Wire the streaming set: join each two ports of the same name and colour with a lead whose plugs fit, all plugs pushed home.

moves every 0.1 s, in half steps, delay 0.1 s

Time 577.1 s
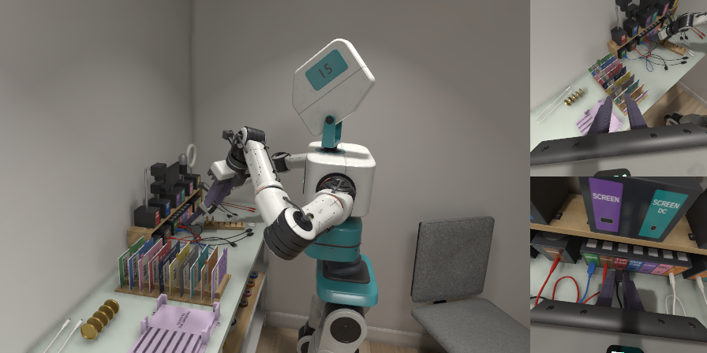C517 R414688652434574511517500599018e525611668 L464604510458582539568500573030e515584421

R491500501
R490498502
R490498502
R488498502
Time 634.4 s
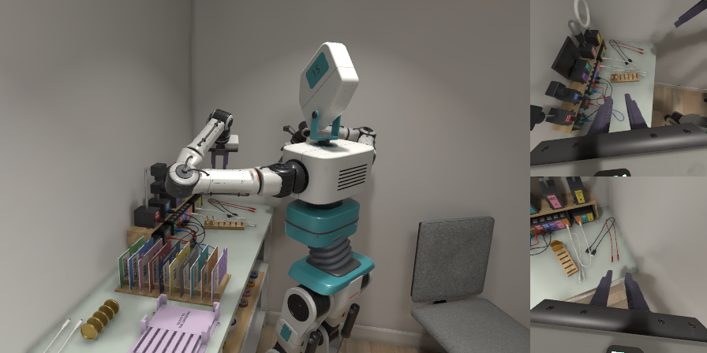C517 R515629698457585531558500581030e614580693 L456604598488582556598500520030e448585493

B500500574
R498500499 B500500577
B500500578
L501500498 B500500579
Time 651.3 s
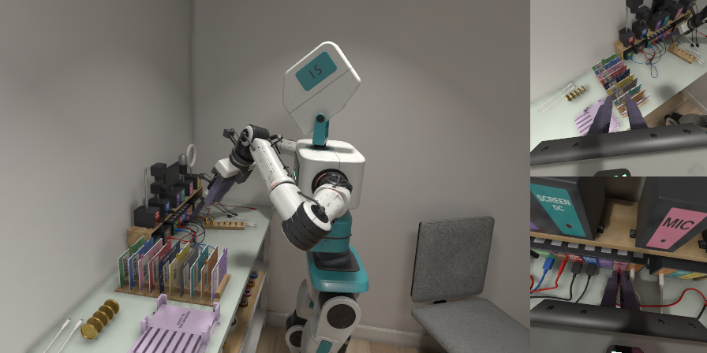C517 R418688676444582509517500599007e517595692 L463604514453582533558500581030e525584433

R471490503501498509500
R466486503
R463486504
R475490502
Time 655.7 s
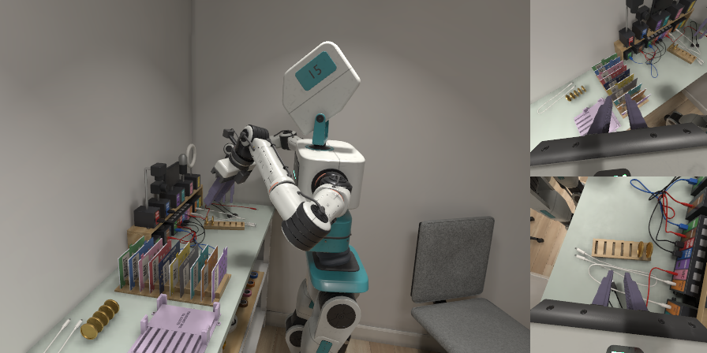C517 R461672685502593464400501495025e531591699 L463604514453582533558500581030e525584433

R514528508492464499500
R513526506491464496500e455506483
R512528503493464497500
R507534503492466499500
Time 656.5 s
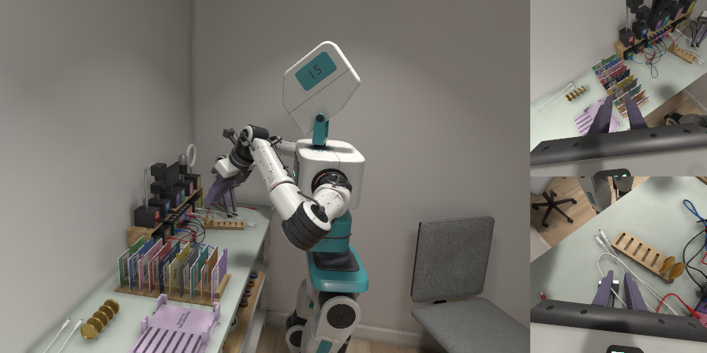C517 R466686686523588459413500451025e516597692 L463604514453582533558500581030e525584433

hold
hold
hold
R501502503
R501506503
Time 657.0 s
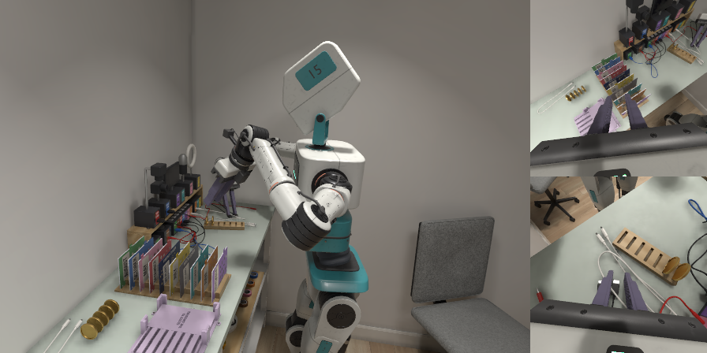C517 R466688686524588459414500449025e515599691 L463604514453582533558500581030e525584433

R501508503500502500500
R500508500
R500508500502502501500
R499508502
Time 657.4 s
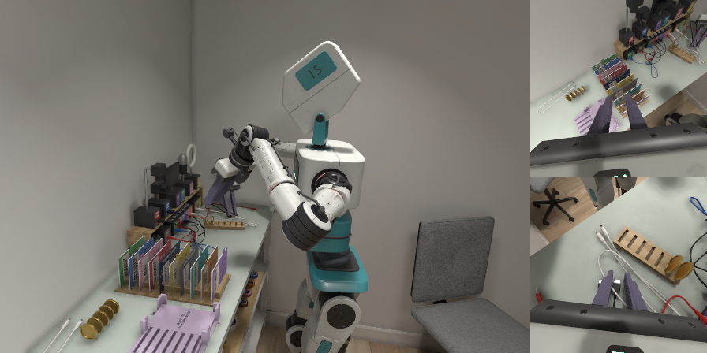C517 R466690687524588460413500450025e515599691 L463604514453582533558500581030e525584433

R501508503500502500500
R500506500
R500506500
R500508500
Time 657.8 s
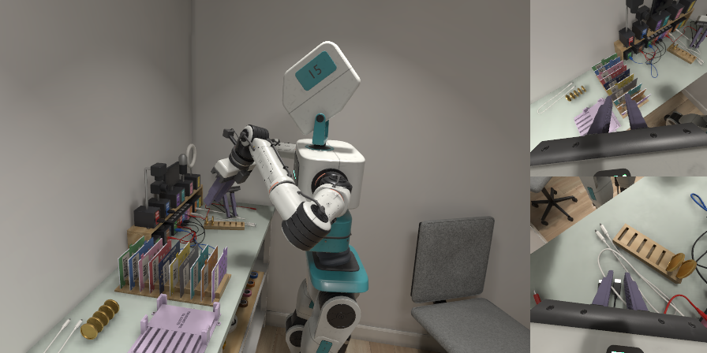C517 R466691687523588459413500451025e514600690 L463604514453582533558500581030e525584433

R500508500
R500506500
R500506500
R500506500
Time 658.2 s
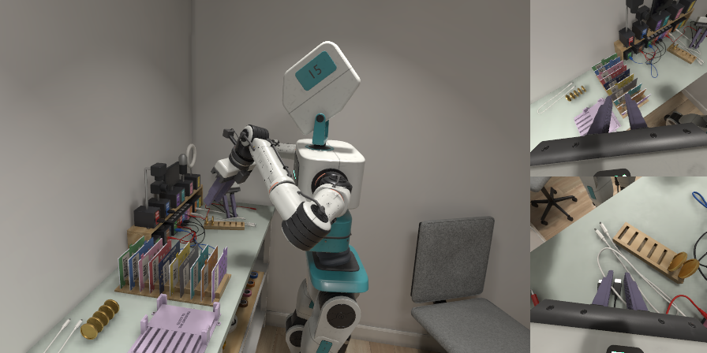C517 R466693687523588459413500451025e514601690 L463604514453582533558500581030e525584433

R500508500
R500508500
R500500500
hold
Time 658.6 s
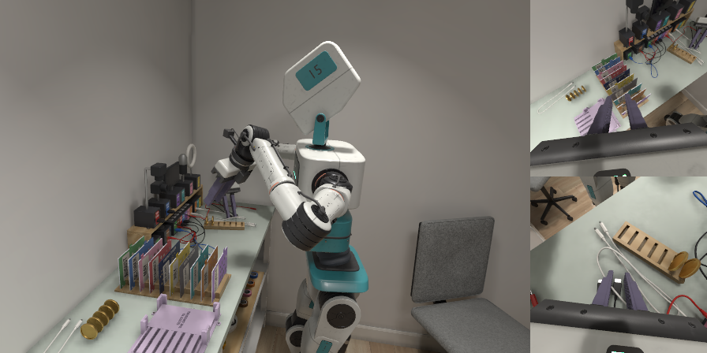C517 R466693687523588459413500451025e513602690 L463604514453582533558500581030e525584433

hold
hold
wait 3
R498500506
R494500513
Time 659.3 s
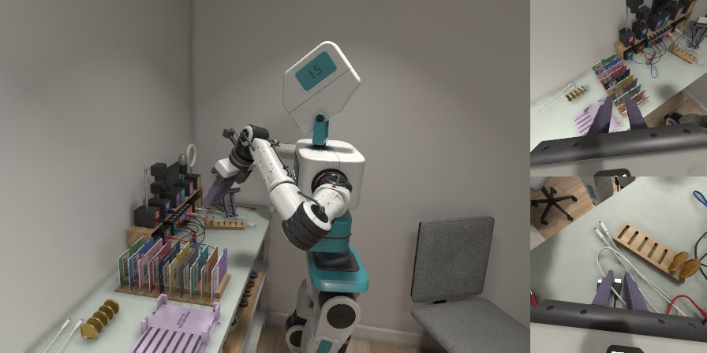C517 R466693687523588459413500451025e513602689 L463604514453582533558500581030e525584433

R489500519
R486500522
R486500522
R488500519
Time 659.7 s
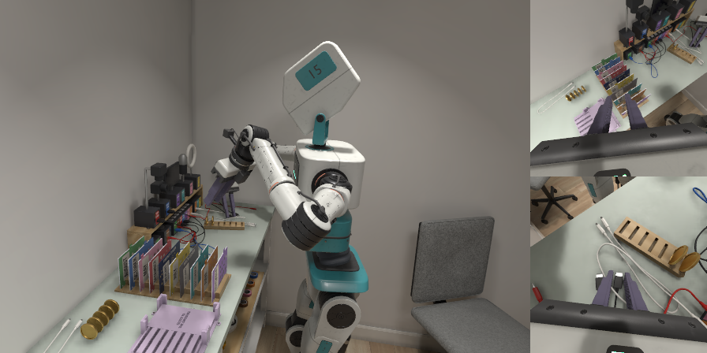C517 R464693691523588459413500451025e510604686 L463604514453582533558500581030e525584433

R493500512
hold
hold
hold
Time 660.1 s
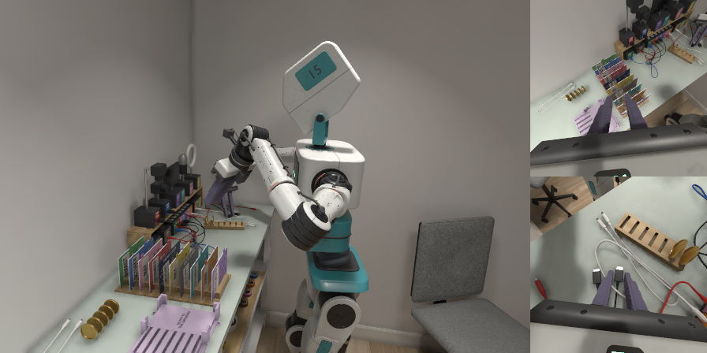C517 R463693694523588459413500451025e505607682 L463604514453582533558500581030e525584433

R500500500500500500474
hold
hold
hold
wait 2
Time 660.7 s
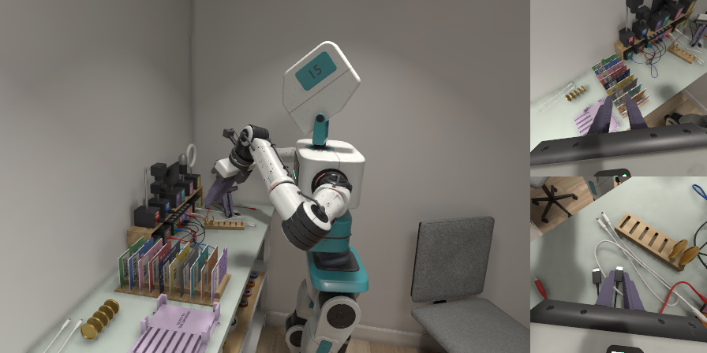C517 R463693694523588459413500451018e505607682 L463604514453582533558500581030e525584433

R500494500
R500486500
R501470498500504500500
R502454494499512502500
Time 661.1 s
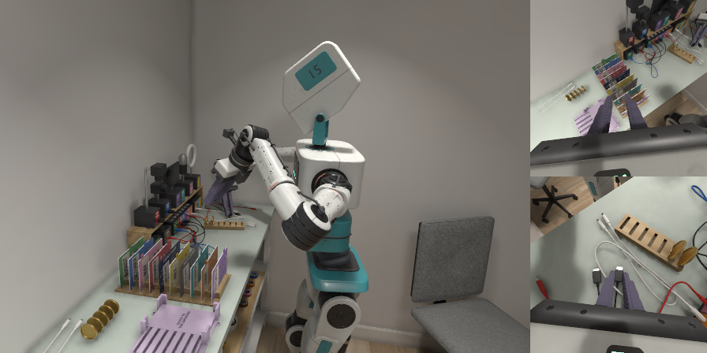C517 R462692694523588459413500451018e506606683 L463604514453582533558500581030e525584433

R503448493499520502500
R505452489500528500500
R504458485498534499500
R504462485498536499500e556472531
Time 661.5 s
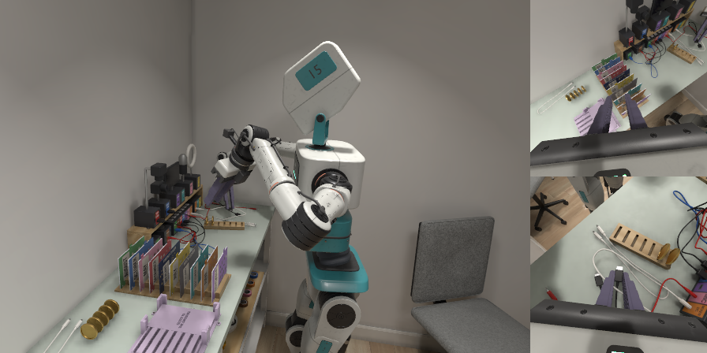C517 R463680692515589456406500467018e520596694 L463604514453582533558500581030e525584433

R503464482498536499500e552474527
R502464479497536501500
R498466480497534501500
R492466479498534499500
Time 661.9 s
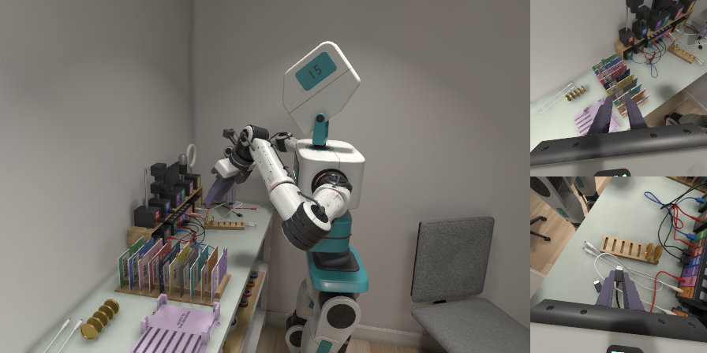C517 R464672688502588453400499494018e533591699 L463604514453582533558500581030e525584433

R485470478498536499500
R478474480498536499500
R471478481498536499500
R466484483498536499500
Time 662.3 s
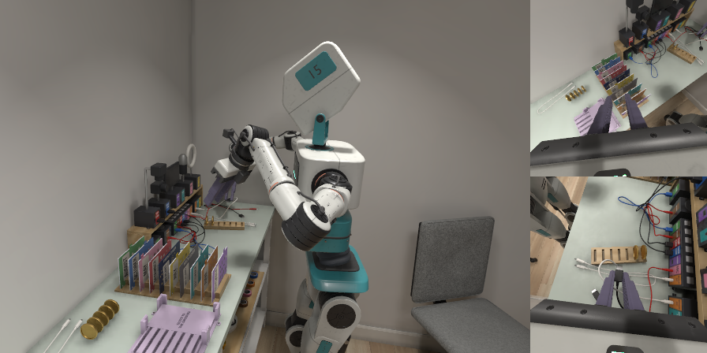C517 R461667683491588453402500518018e538591701 L463604514453582533558500581030e525584433

R461490485499534502500
R458492486499534502500
R459496489500536500500
R458500491500536500500
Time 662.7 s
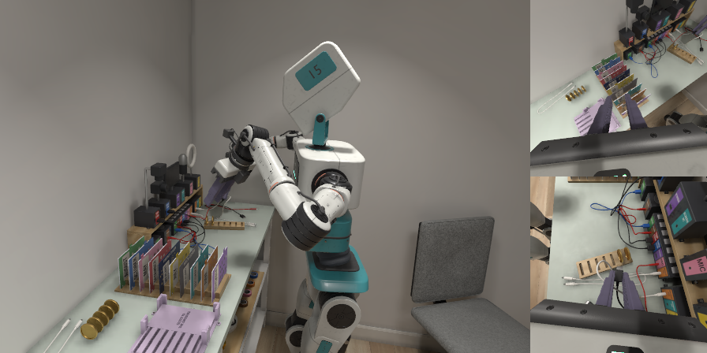C517 R451664680477588457411500546018e540590701 L463604514453582533558500581030e525584433

R456502490499536502500
R457504488499536502500
R459508489500536500500
R460512492500536500500
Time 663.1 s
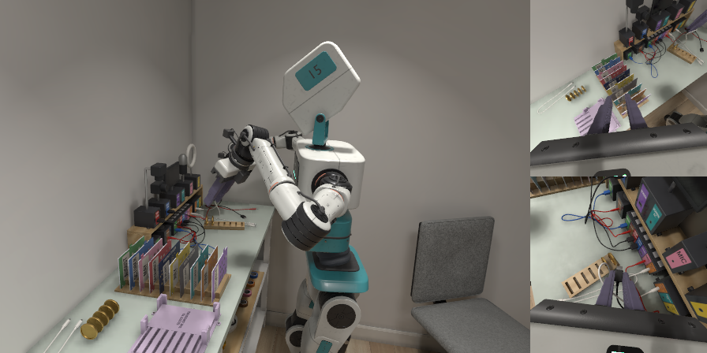C517 R443664678467587464425499566018e539591701 L463604514453582533558500581030e525584433

R463514491500536500500e482496497
R465516489500536500500e482494497
R468518488499536502500e479494493 Le503500499
R468520488499536502500
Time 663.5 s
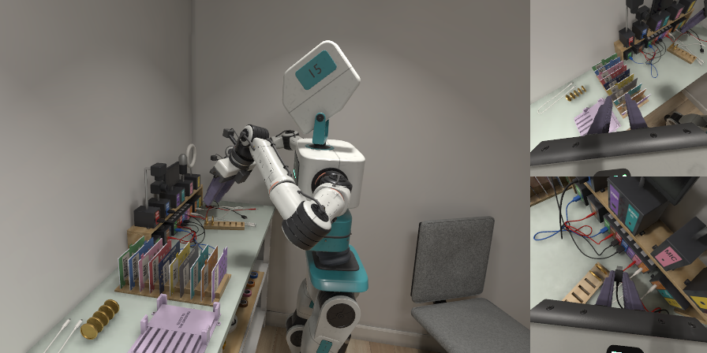C517 R434668675458587476449499586018e534589700 L463604514453582533558500581030e525584432

R468520488500536500500
R472524488498536499500
R476528490499536502500
R479530489499536502500
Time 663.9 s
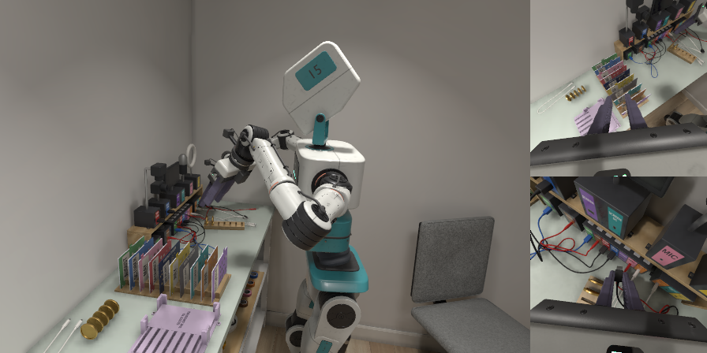C517 R428672673453587486471500596018e529589698 L463604514453582533558500581030e525584432

R481532488500536500500
R483532488500536500500
R485534489499534502500
R488538488499532502500
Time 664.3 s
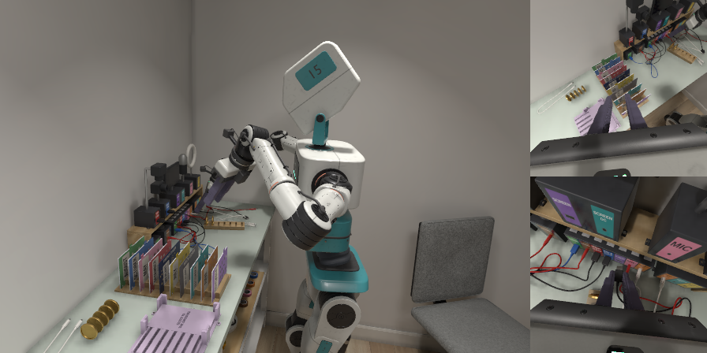C517 R423679670450587499497499600018e521590695 L463604514453582533558500581030e525584432

R487536490500526500500
R489530489500514500500
R492520492500506500500
Re490498493
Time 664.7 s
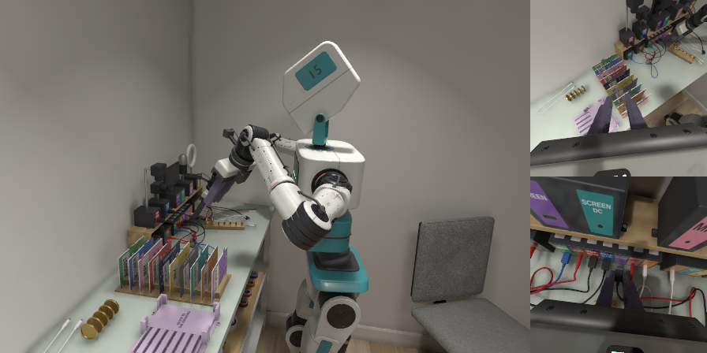C517 R421687668451587508515499599018e514594691 L463604514453582533558500581030e525584432

hold
hold
hold
hold
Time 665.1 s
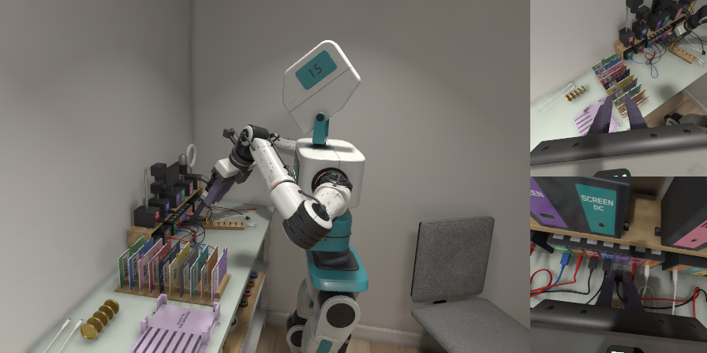C517 R420688667451587508516500599018e513593690 L463604514453582533558500581030e525583432

R495500502499500502500
R489500506498502504500
R484502506500502504500
R481500503500500504500
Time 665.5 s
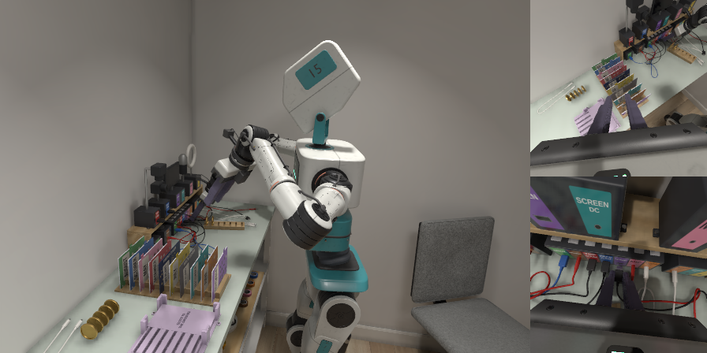C517 R418688668449586509517500599018e512594690 L463604514453582533558500581030e525583432

R480498502
R481498503499500502500
R480494502500500504500
R475492502501498507500
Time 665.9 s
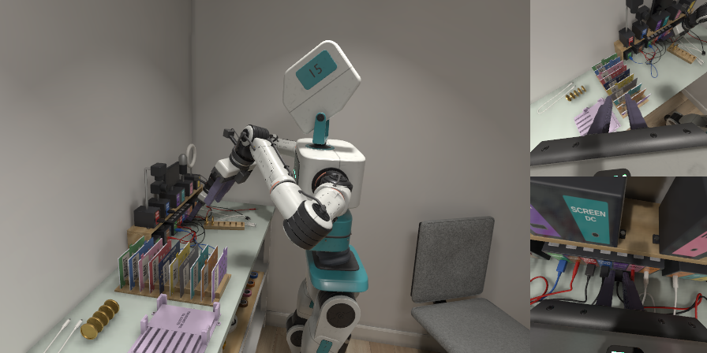C517 R416689668449585508517501599018e511594689 L463604514453582533558500581030e525583432

R470490504501498509500
R468488504
R465488505502500512500
R465488505
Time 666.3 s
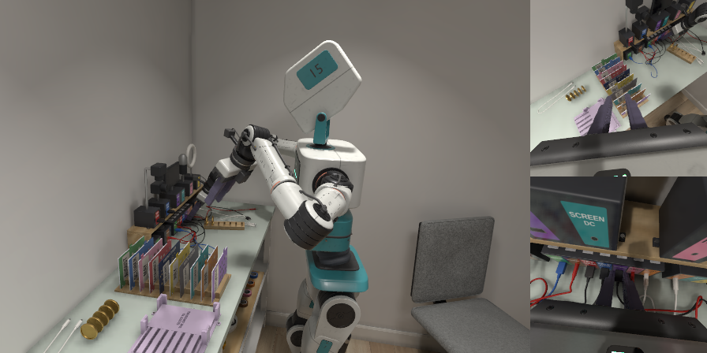C517 R415689669449586508516501599018e510595688 L463604514453582533558500581030e525583432

R477490503501498509500
R488494502500500504500
R497498501501500503500
R506500501500500500500
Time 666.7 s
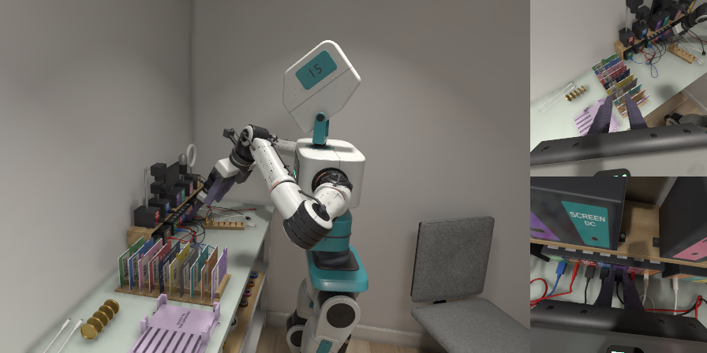C517 R415689669449585508517500599018e510595688 L463604514453582533558500581030e525584432

R507500499
hold
hold
R503500499501500498510
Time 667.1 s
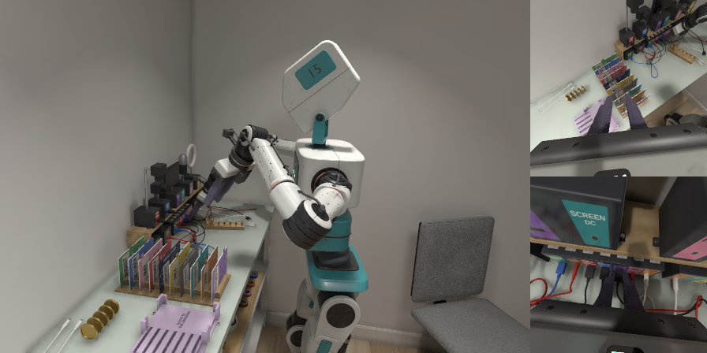C517 R415689669448585508517501599018e511595689 L462604514453582533558500581030e525583432

R502498501501500498505
R507490499
R514478497500500500500e511484509
R528458495499496502500
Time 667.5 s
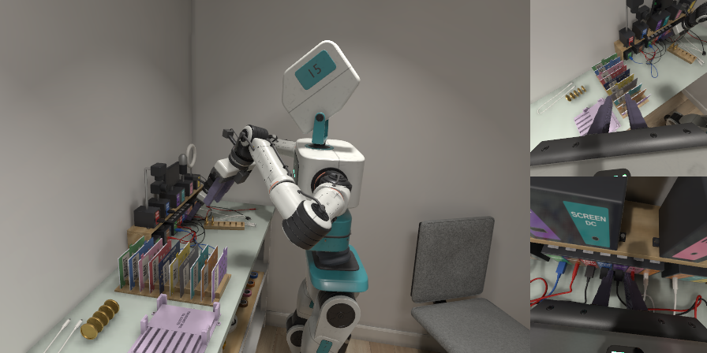C517 R415688669449585509517500599028e511595689 L462604514453582533558500581030e525584432

R537450494500490500500
R541454496500480500500
R542462494498470499500
R539470495498466499500
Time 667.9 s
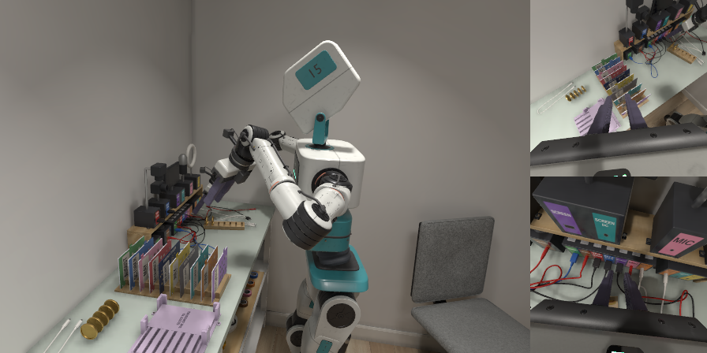C517 R424677667447585503505500600023e520590694 L463604514453582533558500581030e525584432

R537474496499464502500
R535478500499462502500
R537482501500462500500
R539484501500462500500
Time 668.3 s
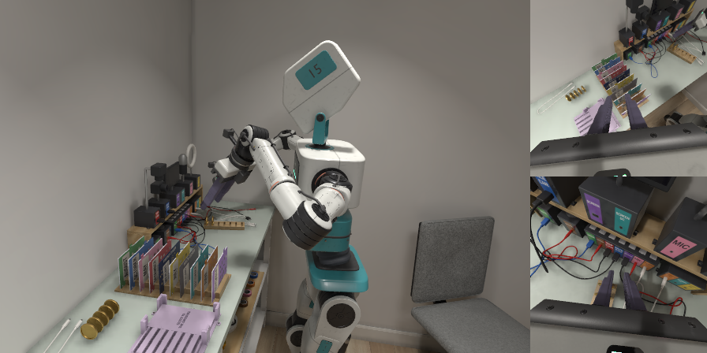C517 R432672667448584488478501598023e532589699 L463604514453582533558500581030e525584432

R540484502500462500500
R540486504500462500500
R540488504499460502500
R541490505499460502500
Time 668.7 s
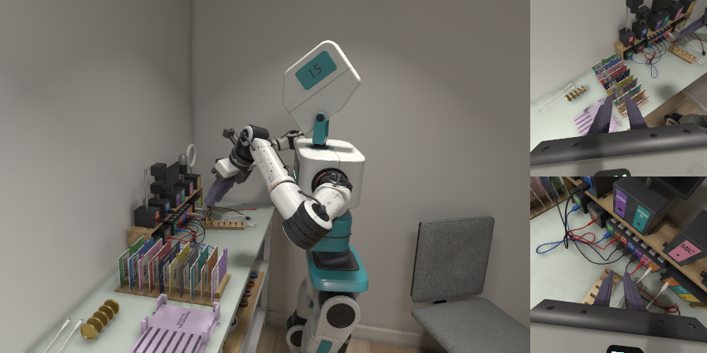C517 R442668668454584471448501585023e543590702 L463604514453582533558500581030e525584432

R543490507500462500503
R543492507500462500500
R543494507499462502500
R544496508499462502500
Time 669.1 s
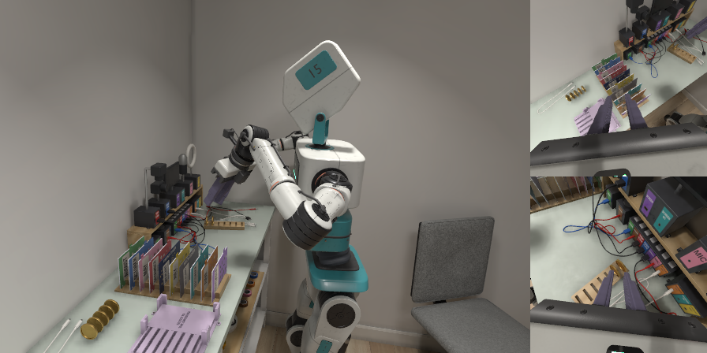C517 R450666669462584460428501570025e547591702 L463604514453582533558500581030e525584432

R545498511500462500500
R544498510500462500500
R544500510500462500500
R545502513500462500500
